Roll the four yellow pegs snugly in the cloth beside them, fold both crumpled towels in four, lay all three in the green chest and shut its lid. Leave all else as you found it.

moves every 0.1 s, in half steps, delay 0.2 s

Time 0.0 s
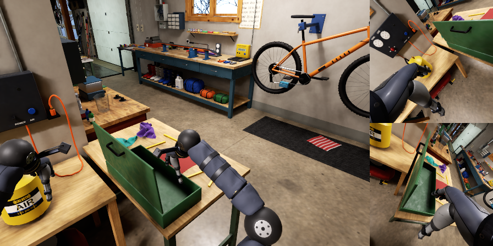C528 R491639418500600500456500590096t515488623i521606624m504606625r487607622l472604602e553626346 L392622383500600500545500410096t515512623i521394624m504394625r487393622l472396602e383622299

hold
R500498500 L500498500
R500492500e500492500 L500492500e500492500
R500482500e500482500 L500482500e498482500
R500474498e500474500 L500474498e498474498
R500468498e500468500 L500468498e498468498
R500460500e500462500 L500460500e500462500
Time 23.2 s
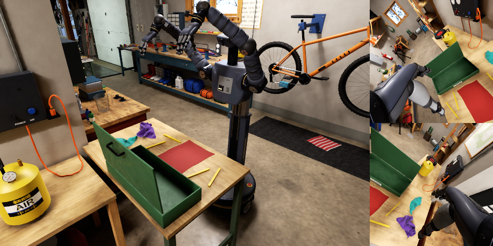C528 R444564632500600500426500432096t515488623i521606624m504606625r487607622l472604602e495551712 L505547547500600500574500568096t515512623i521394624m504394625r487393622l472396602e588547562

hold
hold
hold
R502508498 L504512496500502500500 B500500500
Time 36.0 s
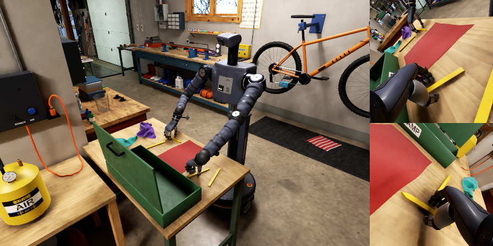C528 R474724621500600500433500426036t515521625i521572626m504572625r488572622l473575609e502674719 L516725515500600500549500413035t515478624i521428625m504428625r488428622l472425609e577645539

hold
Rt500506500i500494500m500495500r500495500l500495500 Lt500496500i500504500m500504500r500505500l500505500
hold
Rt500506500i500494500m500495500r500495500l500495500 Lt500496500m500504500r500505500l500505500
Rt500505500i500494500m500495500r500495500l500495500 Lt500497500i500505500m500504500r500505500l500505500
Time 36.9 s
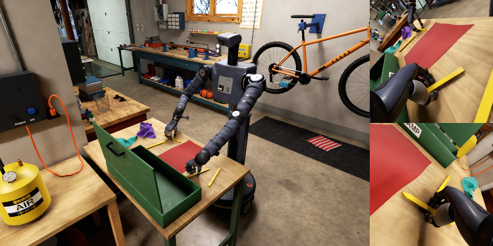C528 R474724621500600500433500426017t515530625i521561626m504563625r488563622l472565609e502674719 L516724515500600500549500413022t515472624i521435625m504435625r488437622l472435609e577645539

Rt500507499i500493499m500495500r500495500l500495500 Lt500496500i500505500m500504500r500505500l500505500
Rt500501499i500498499m500495500r500495500l500495500 Lt500496500i500505500m500505500r500505500l500505500
Rt500504499i500497499m500499500r500499500l500493500 Lt500496500i500506500m500505500r500505500l500505500
Rt500510497i499495498m500499499r500499499 Lt499501500i500506500m500505500r500500499l500505500
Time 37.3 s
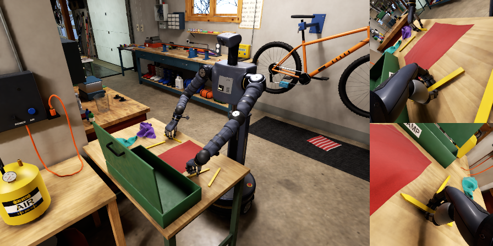C528 R474724621500600500433500426011t515532625i522557626m504558626r488558622l472560609e502674719 L515724515500600500549500413014t515468624i521440626m504439625r488442622l472440609e577645539

Rt501517495i499492497r500498499 Li500501499m500505500r500499499l500504500
Rt501518494i499491497m500497498r500498499 Lt500495499i500504499m499500500r500501500
Lt501488497i500505498m500500499r500500501
Rt501516495 Lt501483495i500508497m500501498r500501500
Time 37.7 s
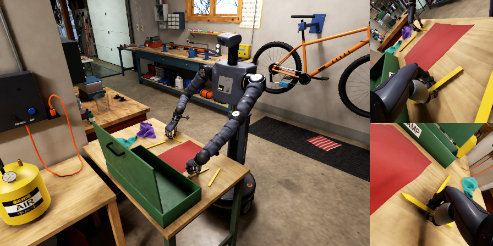C528 R474724621500600500433500426010t516533625i521557626m504558625r488557622l472554609e502674719 L516724515500600500549500413012t515470625i521443626m504444626r487444621l472446609e577645539

Ri499490496 Lt501483495i499509497m500503498r500503499
Li499509497m500504498
hold
hold
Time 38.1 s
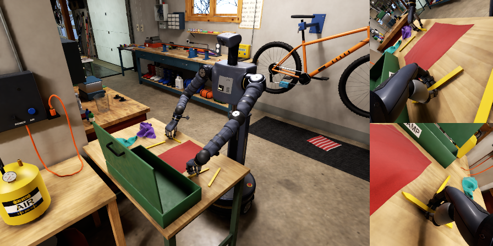C528 R474724621500600500433500426009t516533624i521557626m504558625r488557622l472554609e502674719 L516724515500600500549500413009t515467624i521443626m504443625r487444622l472447609e577645539

hold
R500500500
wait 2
R500494500 L500492500
R500488500 L500478500
R502474498 L506460499
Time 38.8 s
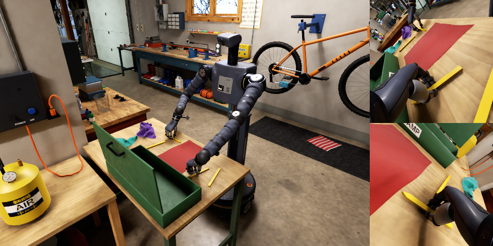C528 R474724621500600500433500426009t516533624i521557626m504558625r488557622l472554609e502674719 L516724515500600500549500413009t515467624i521443626m504443625r487445622l472447609e578644538

R504466496 L508448503
R503466494 L513454505500488500500
R503472492 L513468507500478500500
R507478487500502500500 L517478506502472500500
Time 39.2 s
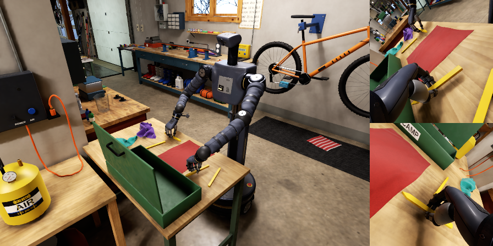C528 R474718620500600500433500426009t516533624i521557626m504558625r488557622l472554609e500673719 L517715515500600499551499414009t515467624i521443626m504443625r487445622l472447609e589639530

R510482481t500516495 L517478506502470502500e565480473
R514486476500502500500 L519480506500468502500
R517488472 L521482508500468500500
R518488466500502500500 L523484508502470500500
